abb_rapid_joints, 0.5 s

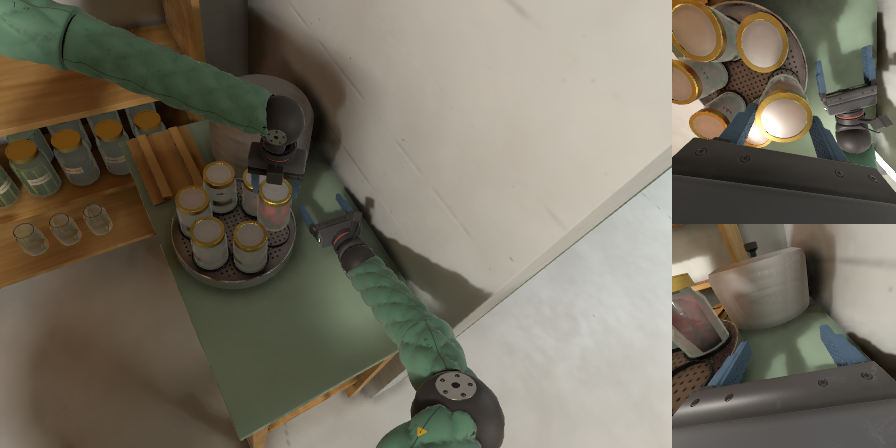R joints 76 13 -125 62 -109 -33 19, 960 122 880, 43 89 -17, 90 -44 0, 96. L joints 91 39 -105 97 88 -75 -88, 819 165 1041, 0 0 -100, 56 -83 0, 72. Torso joints 837. Base. Camera 374 -191 1811, 51 22 -83, 61 -78 16
T_ROB_R: MoveAbsJ [76.4,13.5,-124.7,61.7,-109.4,-32.5,19.1], vmax, fine, tool0;
T_ROB_R: g_MoveTo 95.9;
T_ROB_L: MoveAbsJ [91.2,38.7,-105.3,96.6,88.4,-75.0,-87.7], vmax, fine, tool0;
T_ROB_L: g_MoveTo 72.0;
Set_torso [836.6];
Set_base [0.0,0.0,0.0];

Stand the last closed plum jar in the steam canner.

T_ROB_R: MoveAbsJ [76.6,13.7,-124.5,62.2,-109.2,-32.3,18.8], vmax, fine, tool0;
T_ROB_L: MoveAbsJ [89.8,38.3,-106.3,95.9,87.3,-73.2,-88.1], vmax, fine, tool0;
T_ROB_L: g_MoveTo 62.1;
